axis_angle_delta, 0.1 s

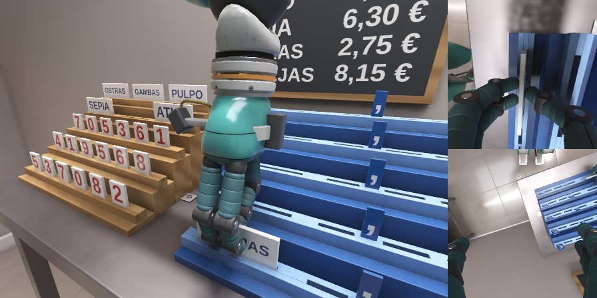R 422 -121 417, 0 0 -100, 0 100 0, 126, tips 0 -75 146, 12 74 147, -12 74 147. L 323 199 56, -7 -1 -100, 96 27 -7, 6, tips 0 11 145, 12 -11 146, -12 -11 146. Base. Head 45 19. Camera 174 66 219, 67 67 -32, 71 -71 0

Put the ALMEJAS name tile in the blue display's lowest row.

right position: 0.0 0.0 0.0
left position: 0.0 0.0 0.2; gripper: 1.0; thumb: 0.0 0.1 0.0; index: 0.0 -0.2 0.0; middle: 0.0 -0.3 0.0
base: 0.0 0.0 0.0
